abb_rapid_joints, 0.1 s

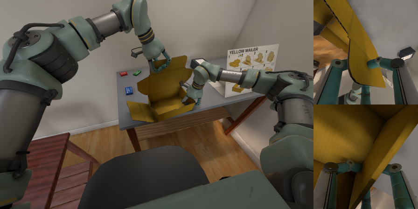R joints 90 57 -97 102 -123 93 -81, 510 -328 16, 10 2 -99, 15 -99 0, 6, tips 0 -17 131, 7 5 129, -6 5 128. L joints 107 -2 -87 57 -95 91 43, 565 -155 247, 7 -43 -90, 99 16 0, 1, tips 0 12 131, 6 -4 130, -5 -4 129. Torso joints 269. Base. Camera 103 -21 504, 67 -15 -73, -22 -97 0
T_ROB_R: MoveAbsJ [89.9,56.7,-97.3,101.8,-123.1,92.8,-80.6], vmax, fine, tool0;
T_ROB_R: g_MoveTo 5.8;
T_ROB_R: Set_thumb [0.0,-16.6,130.5];
T_ROB_R: Set_index [6.8,4.9,128.5];
T_ROB_R: Set_middle [-6.0,5.1,128.1];
T_ROB_L: MoveAbsJ [107.2,-2.2,-87.3,57.1,-94.8,91.0,43.1], vmax, fine, tool0;
T_ROB_L: g_MoveTo 0.8;
T_ROB_L: Set_thumb [0.0,11.7,130.8];
T_ROB_L: Set_index [6.0,-3.5,129.5];
T_ROB_L: Set_middle [-5.4,-3.8,129.3];
Set_torso [268.8];
Set_base [0.0,0.0,0.0];

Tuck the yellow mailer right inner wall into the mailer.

T_ROB_R: MoveAbsJ [89.5,56.4,-97.5,101.6,-123.2,92.7,-80.3], vmax, fine, tool0;
T_ROB_R: g_MoveTo 0.0;
T_ROB_R: Set_thumb [0.0,-0.1,120.3];
T_ROB_R: Set_index [-7.2,-11.0,110.5];
T_ROB_R: Set_middle [4.1,-6.9,118.1];
T_ROB_L: MoveAbsJ [107.2,-1.9,-87.3,57.4,-94.8,91.1,43.1], vmax, fine, tool0;
T_ROB_L: g_MoveTo 4.3;
T_ROB_L: Set_thumb [0.0,-3.3,118.6];
T_ROB_L: Set_index [-11.9,7.2,111.5];
T_ROB_L: Set_middle [11.4,6.6,112.4];
